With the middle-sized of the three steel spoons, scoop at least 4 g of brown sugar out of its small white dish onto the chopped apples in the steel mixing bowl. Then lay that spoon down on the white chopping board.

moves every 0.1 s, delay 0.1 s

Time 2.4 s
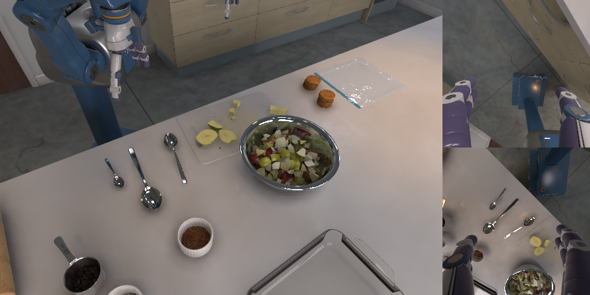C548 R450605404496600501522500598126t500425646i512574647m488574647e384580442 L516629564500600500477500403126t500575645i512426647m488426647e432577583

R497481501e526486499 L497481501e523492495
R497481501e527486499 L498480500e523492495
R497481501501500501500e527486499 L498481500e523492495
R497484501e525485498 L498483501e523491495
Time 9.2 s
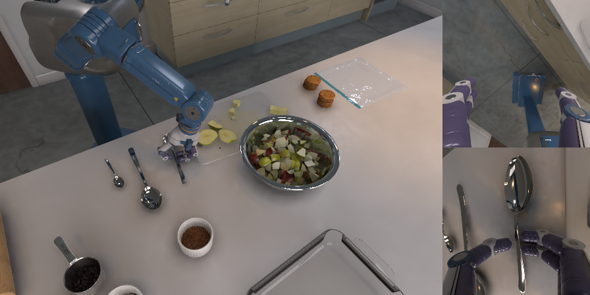C548 R470680400463593499587534536012t500485629i512514631m488514631e420590432 L516617564500600500477500403126t500575645i512426647m488426647e432561583

Rt500503500i500495500m500495500
Rt500503500i500495500m500495500
Rt500504500i500495500m500495500
Rt500504500i500495500m500495500
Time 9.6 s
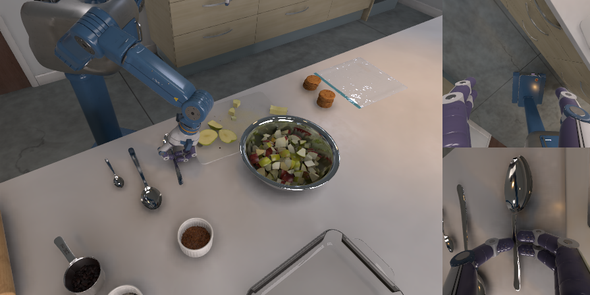C548 R470680400463593499587534536003t500488630i512508631m488509631e420590432 L516616564500600500477500403126t500575645i512426647m488426647e432561583

Rt500504497i500497498m500497498
Rt500511491i500492494m500491494
Rt500518485i500487490m500486490
Rt500518484
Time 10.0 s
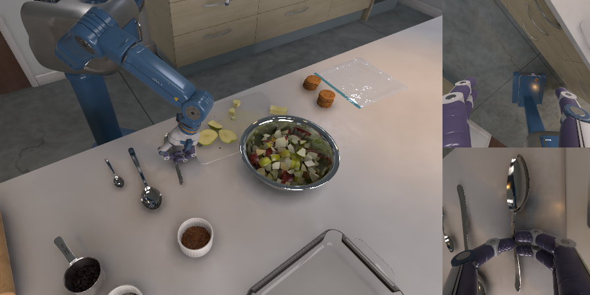C548 R470680400463593499587534536000t500490629i512504628m488505629e420590432 L516616564500600500477500403126t500575645i512426647m488426647e432561583

Rt500519485i500488494m500488494
hold
hold
hold
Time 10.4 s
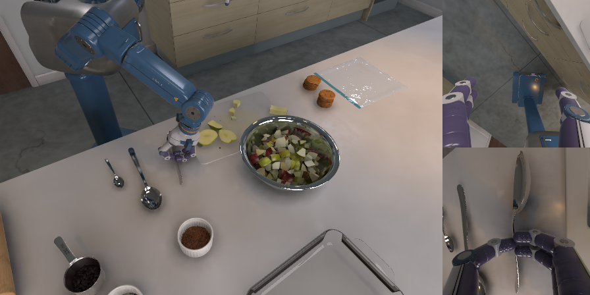C548 R470680400463593499587534536000t500491629i512504628m488505628e420590432 L516616564500600500477500403126t500575645i512426647m488426647e432561583

R496492500
R496484500
R496479499499500499500
R497479495497500499500
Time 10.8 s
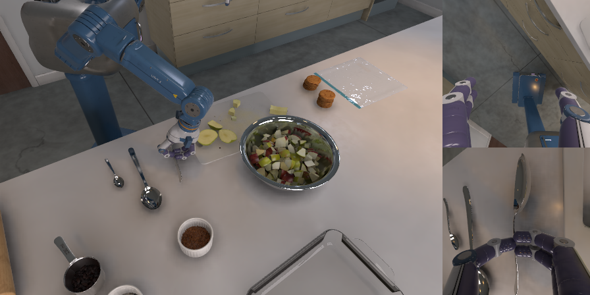C548 R470676399464593499587534536000t500491629i512504629m488504628e419589432 L516617564500600500477500403126t500575645i512426647m488426647e432561583

R497484485492501500500
R497490475487501499500
R497492469484501498500
R497491466483501498500
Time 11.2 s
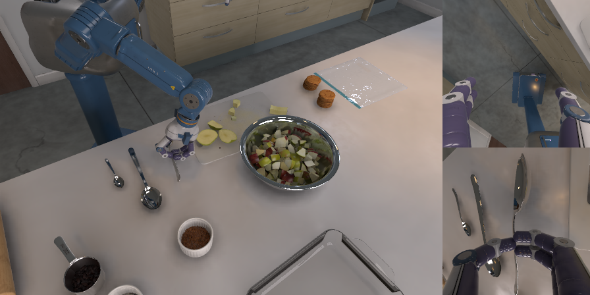C548 R471670391465593487587537531000t500491629i512504629m488504628e417586432 L516617564500600500477500403126t500575645i512426647m488426647e432561583

R498488466482501498500
R499487467482501497500
R500486468482500497500t500518484m500488495
R500485469483500497500
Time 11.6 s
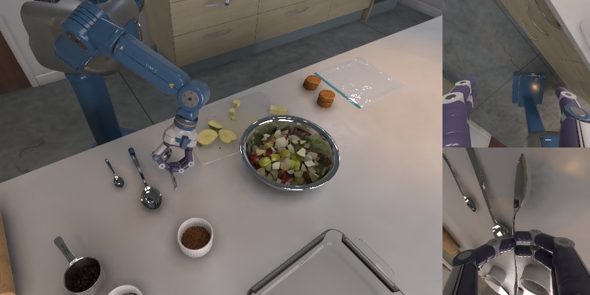C548 R471665376469588464589540520000t500491629i512504629m488504628e416586431 L516616564500600500477500403126t500575645i512426647m488426647e432561583

R501483469483500496500
R501481469483499495500
R502480471483498495500
R502479472483498496500
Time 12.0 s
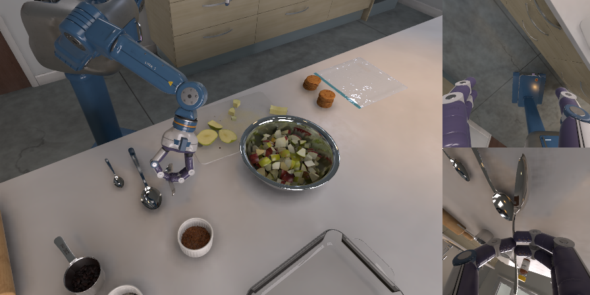C548 R474658362474579444591539512000t500491629i512504629m488504629e415586431 L516617564500600500477500403126t500575645i512426647m488426647e432561583

R503479473483498496500
R504479474483497495500t500519483m500489495
R504480476484496495500
R504480477484495495500
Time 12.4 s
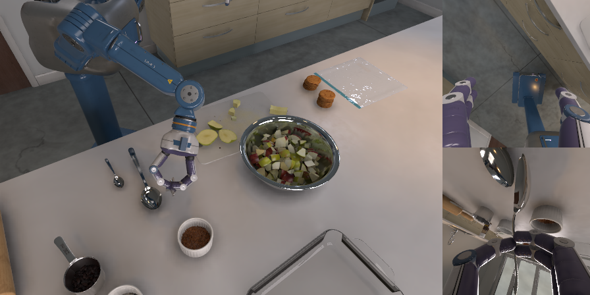C548 R477649350482564425594534506000t500491629i512504629m488504629e414587430 L516617564500600500477500403126t500575645i512426647m488426647e432561583

R505482478484494496500
R507484480484494496500
R509485481485493496500
R510485483486492496500
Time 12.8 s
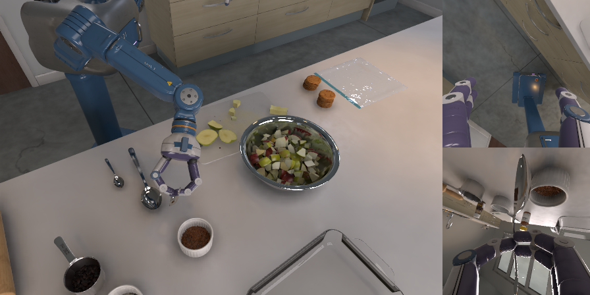C548 R482642340492546412595530507000t500491629i512504629m488504629e413588428 L516616564500600500477500403126t500575645i512426647m488426647e432561583

R510486486486491497500
R511488488486490497500
R513493490487489498500
R514499492489488499500t500519481
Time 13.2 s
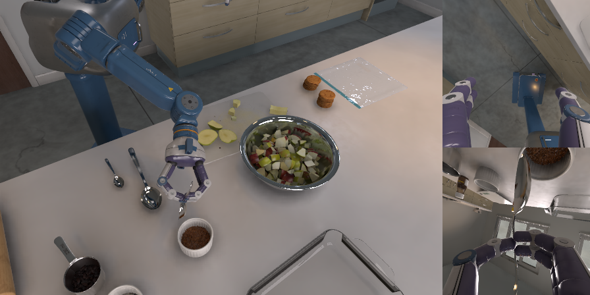C548 R489636333507528404595528515000t500491629i512504629m488504629e413590426 L516616564500600500477500403126t500575645i512426647m488426647e432561583

R514504495491488500500
R513507498492488501500
R509507500494490501500
R506506500495492501500
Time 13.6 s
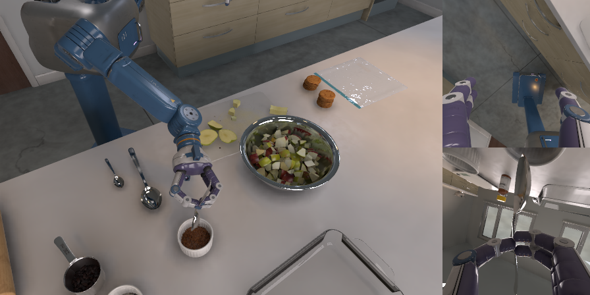C548 R497638331524516404591531527000t500491629i512504629m488504629e414593424 L516617564500600500477500403126t500575645i512426647m488426647e432561583

R503503500497495501500
R500502501498497501500
R497500501499498500500i500488494m500490496
hold
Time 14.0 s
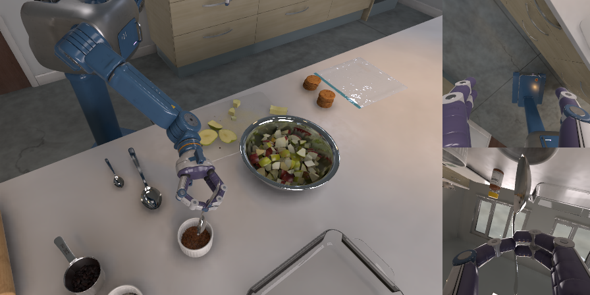C548 R501640332530512405589533533000t500491629i512504629m488504629e415596423 L516617564500600500477500403126t500575645i512426647m488426647e432561583

hold
hold
R495499500
hold
R495499500500499500500
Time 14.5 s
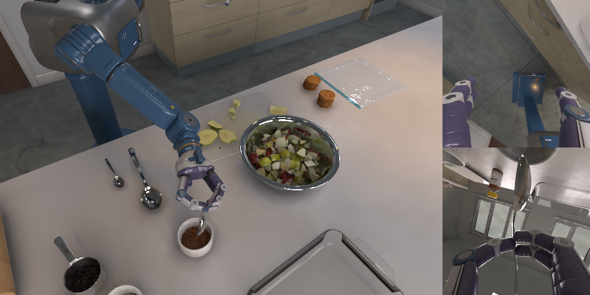C548 R500640332531512406588533533000t500491629i512504629m488504629e414596422 L516617564500600500477500403126t500575645i512426647m488426647e432561583

R496500499501496500500
R496502498502493500500
R496504498502491500500
R496507498502492500500
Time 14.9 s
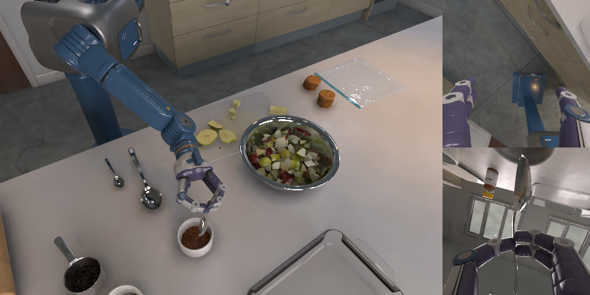C548 R501641331537513408586532539000t500491629i512504629m488504629e412595421 L516617564500600500477500403126t500575645i512426647m488426647e432561583

R497510499
R497514500
R498516500
R497515499t500519480m500490497
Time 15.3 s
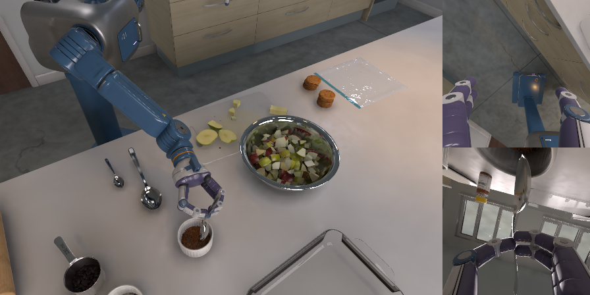C548 R502647331543515411583531546000t500491629i512504629m488504629e410597419 L516616564500600500477500403126t500575645i512426647m488426647e432561583

R496511499
R495507500
R494505500
R494503500
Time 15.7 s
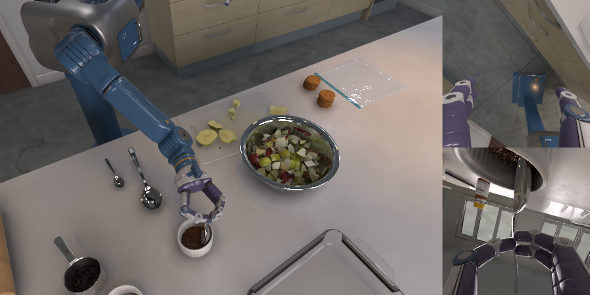C548 R502652331543515411583531546000t500491629i512504629m488505629e412600419 L516616564500600500477500403126t500575645i512426647m488426647e432561583

R495502500499500502500
R497502500499500506500
R500502501498499510500
R502503502498499513500t500519480i500489494m500489494
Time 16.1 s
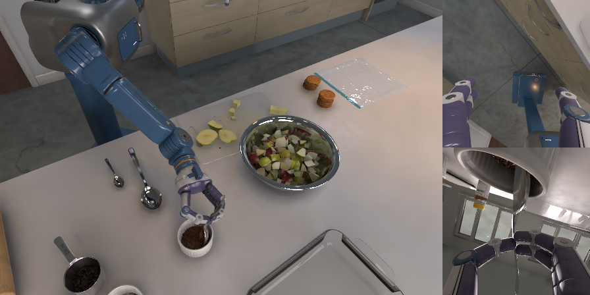C548 R503653331543516411581536546000t500492629i512504629m488505631e413601419 L516616564500600500477500403126t500575645i512426647m488426647e432561583

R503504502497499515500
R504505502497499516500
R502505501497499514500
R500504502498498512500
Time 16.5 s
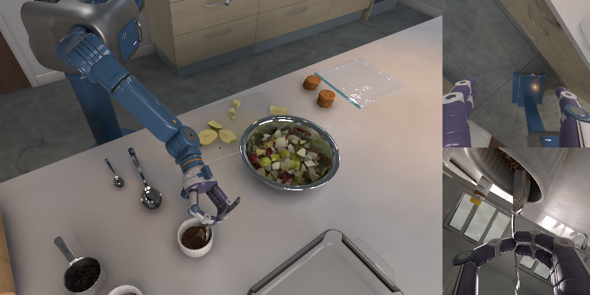C548 R506655331541521411572553546000t500492629i512504629m488505630e417602421 L516617564500600500477500403126t500575645i512426647m488426647e432561583

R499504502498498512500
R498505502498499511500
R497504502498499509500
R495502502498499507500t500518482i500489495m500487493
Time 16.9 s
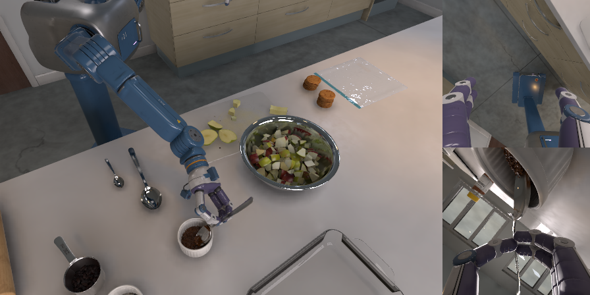C548 R508658332539526412559567546000t500495624i512506631m488507633e420603423 L516616564500600500477500403126t500575645i512426647m488426647e432561583

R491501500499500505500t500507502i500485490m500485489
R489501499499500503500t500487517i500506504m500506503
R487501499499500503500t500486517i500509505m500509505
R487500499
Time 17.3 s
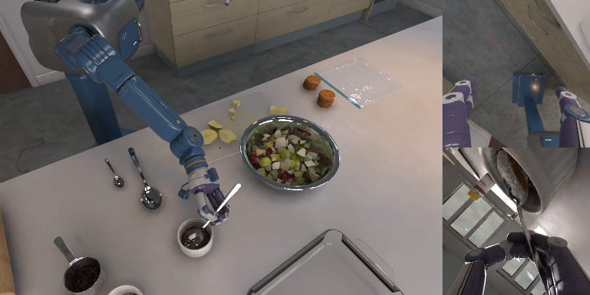C548 R507660332539527412553571546000t500507617i512497628m488497627e420603422 L516616564500600500477500403126t500575645i512426647m488426647e432561583

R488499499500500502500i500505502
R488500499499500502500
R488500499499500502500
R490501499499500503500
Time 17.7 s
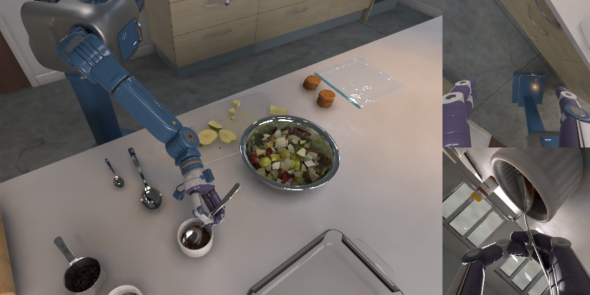C548 R504660332539527412551573545000t500504621i512500629m488500629e417602421 L516617564500600500477500403126t500575645i512426647m488426647e432561583

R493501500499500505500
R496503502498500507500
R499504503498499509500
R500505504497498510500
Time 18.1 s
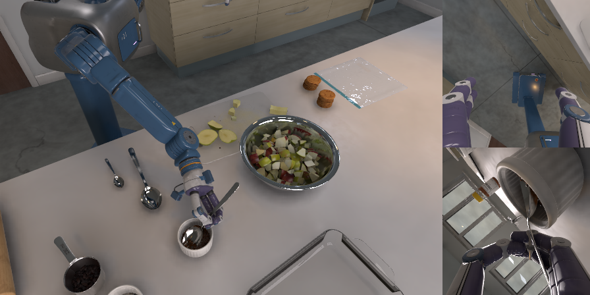C548 R503662332537529412544578544000t500504621i512500629m488500629e417602421 L516616564500600500477500403126t500575645i512426647m488426647e432561583

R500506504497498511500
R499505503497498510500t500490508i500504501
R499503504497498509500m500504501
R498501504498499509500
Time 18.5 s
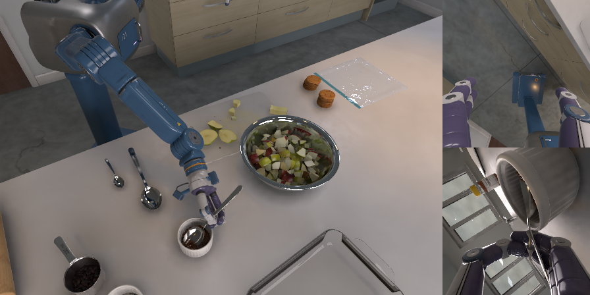C548 R506664333536530412530585542000t500504621i512500629m488500629e421604422 L516617564500600500477500403126t500575645i512426647m488426647e432561583

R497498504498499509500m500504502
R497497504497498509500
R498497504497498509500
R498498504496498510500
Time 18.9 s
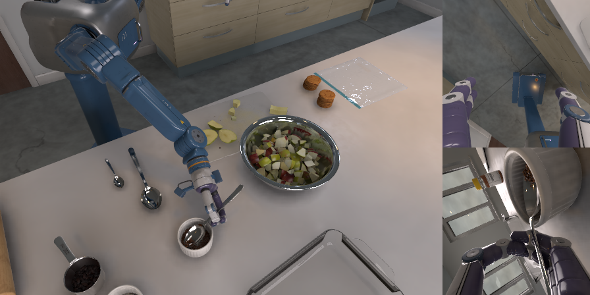C548 R507664335535532412517590539000t500504621i512500629m488500630e422604424 L516616564500600500477500403126t500575645i512426647m488426647e432561583

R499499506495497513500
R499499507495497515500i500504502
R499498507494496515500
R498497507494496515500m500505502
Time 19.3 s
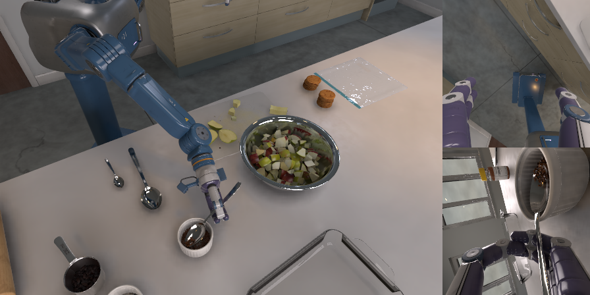C548 R509664337533532411498594534000t500504621i512501630m488500630e425604426 L516617564500600500477500403126t500575645i512426647m488426647e432561583

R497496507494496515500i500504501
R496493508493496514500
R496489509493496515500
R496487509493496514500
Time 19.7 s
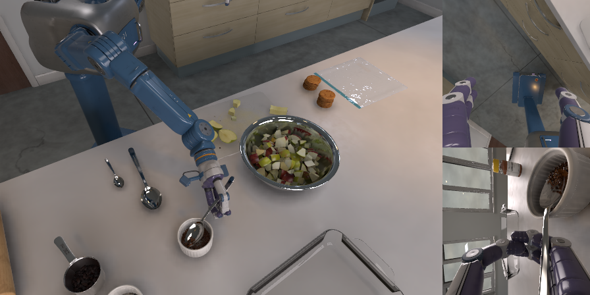C548 R510662340532531411475594523000t500503621i512501630m488501630e426603428 L516617564500600500477500403126t500575645i512426647m488426647e432561583

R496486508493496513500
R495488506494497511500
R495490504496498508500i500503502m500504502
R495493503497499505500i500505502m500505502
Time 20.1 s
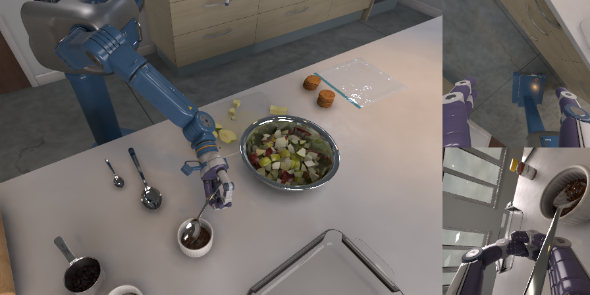C548 R511657343532529410457589513000t500503621i512501630m488501630e425599429 L516616564500600500477500403126t500575645i512426647m488426647e432561583

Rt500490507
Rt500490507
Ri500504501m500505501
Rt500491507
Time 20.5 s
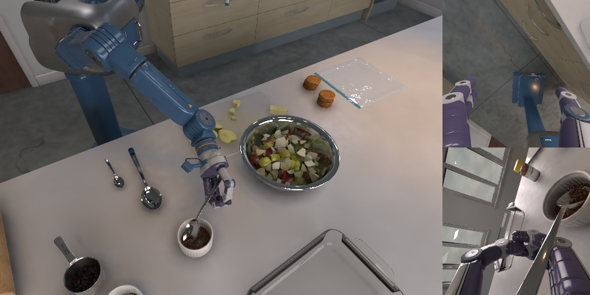C548 R511656343532528410455588511000t500502622i512502630m488501630e425598429 L516617564500600500477500403126t500575645i512426647m488426647e432561583

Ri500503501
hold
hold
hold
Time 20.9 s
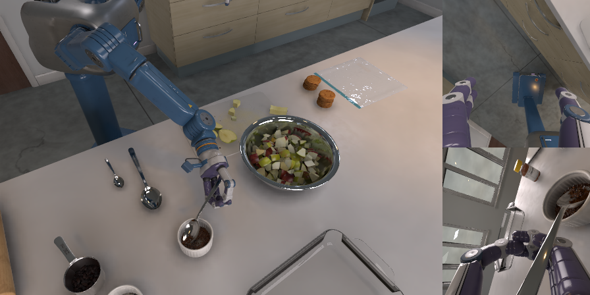C548 R511656343532528410455588511000t500502622i512502630m488501629e425598429 L516617564500600500477500403126t500575645i512426647m488426647e432561583

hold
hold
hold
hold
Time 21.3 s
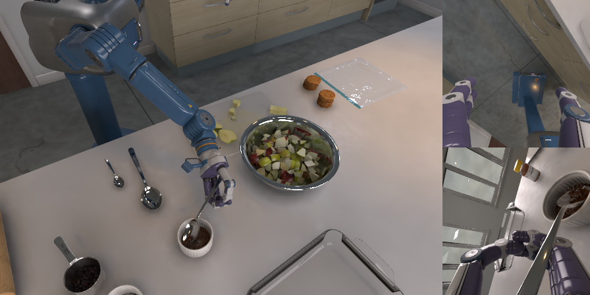C548 R511656343532528410455588511000t500502622i512502630m488501629e425598429 L516616564500600500477500403126t500575645i512426647m488426647e432561583

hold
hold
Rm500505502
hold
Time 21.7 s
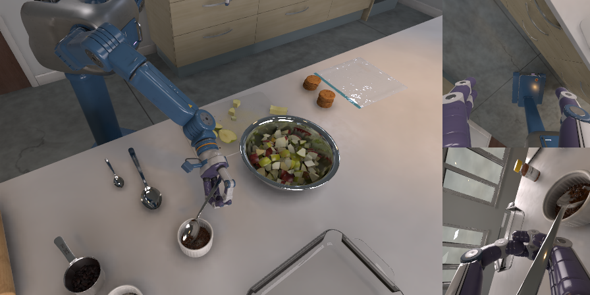C548 R511656343532528410455588511000t500502622i512502630m488501629e425598429 L516617564500600500477500403126t500575645i512426647m488426647e432561583

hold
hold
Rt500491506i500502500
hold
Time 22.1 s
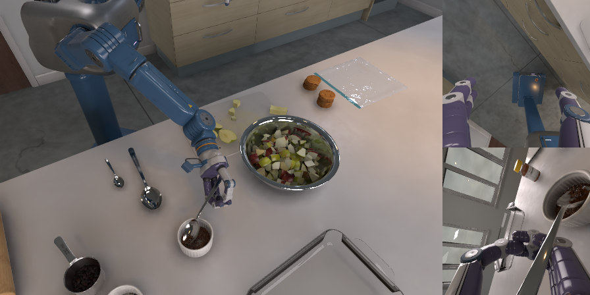C548 R511656343532528410455588511000t500502622i512502630m488501630e425598429 L516617564500600500477500403126t500575645i512426647m488426647e432561583

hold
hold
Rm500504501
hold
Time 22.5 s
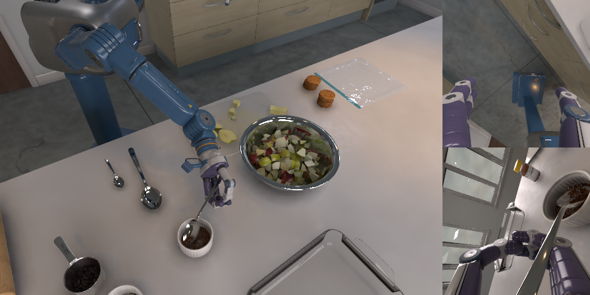C548 R511656343532528410455588511000t500501621i512501630m488502630e425598429 L516617564500600500477500403126t500575645i512426647m488426647e432561583

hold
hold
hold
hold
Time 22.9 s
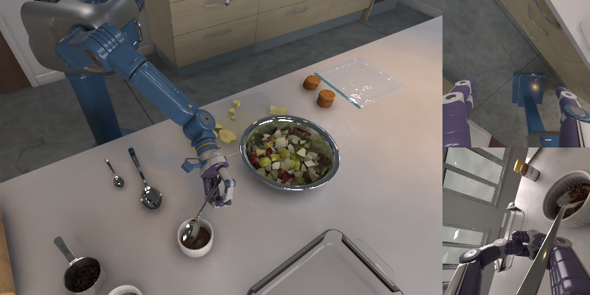C548 R511656343532528410455588511000t500501621i512501630m488502630e425598429 L516616564500600500477500403126t500575645i512426647m488426647e432561583

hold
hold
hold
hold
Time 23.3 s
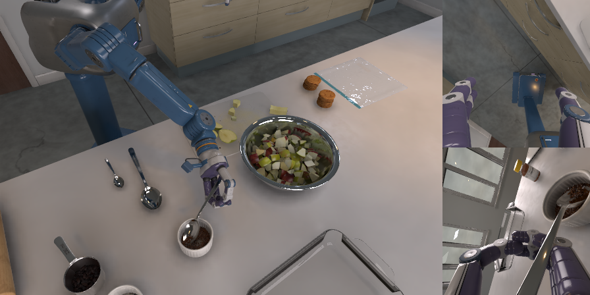C548 R511656343532528410455588511000t500501621i512501630m488502630e425598429 L516617564500600500477500403126t500575645i512426647m488426647e432561583

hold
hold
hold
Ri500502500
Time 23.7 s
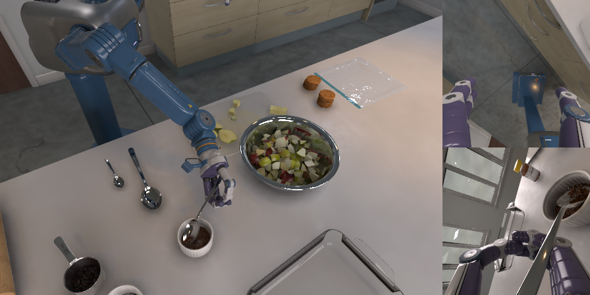C548 R511656343532528410455588511000t500501621i512501630m488502630e425598429 L516617564500600500477500403126t500575645i512426647m488426647e432561583

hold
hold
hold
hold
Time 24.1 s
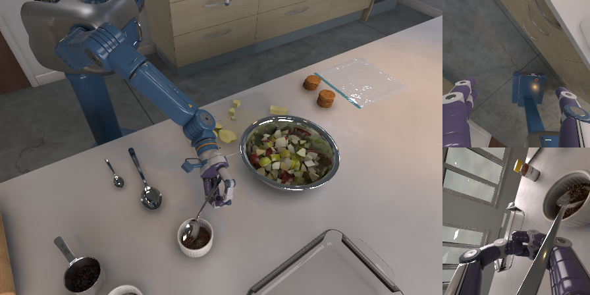C548 R511656343532528410455588511000t500501621i512501630m488502630e425598429 L516616564500600500477500403126t500575645i512426647m488426647e432561583

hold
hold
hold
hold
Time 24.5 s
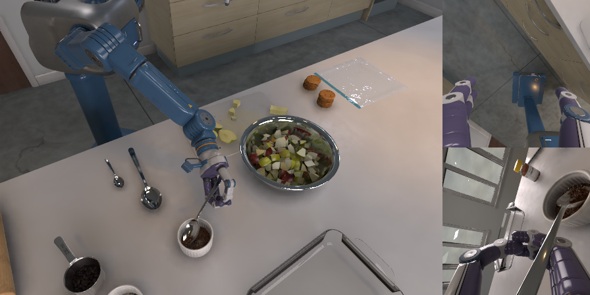C548 R511656343532528410455588511000t500501621i512501630m488502630e425598429 L516617564500600500477500403126t500575645i512426647m488426647e432561583

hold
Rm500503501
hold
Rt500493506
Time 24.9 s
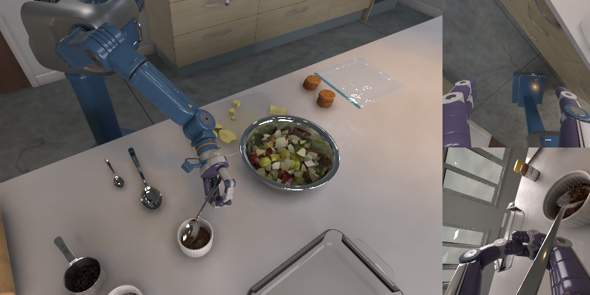C548 R511656343532528410455588511000t500501621i512501630m488502630e425598429 L516617564500600500477500403126t500575645i512426647m488426647e432561583

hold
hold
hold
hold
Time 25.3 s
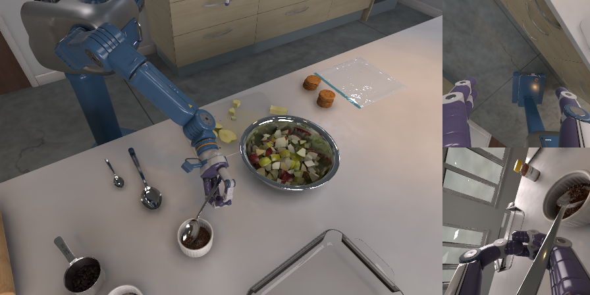C548 R511656343532528410455588511000t500501621i512501630m488502630e425598429 L516617564500600500477500403126t500575645i512426647m488426647e432561583

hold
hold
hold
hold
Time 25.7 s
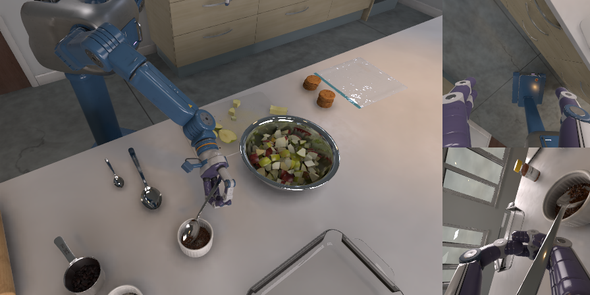C548 R511656343532528410455588511000t500501621i512501630m488502630e425598429 L516617564500600500477500403126t500575645i512426647m488426647e432561583

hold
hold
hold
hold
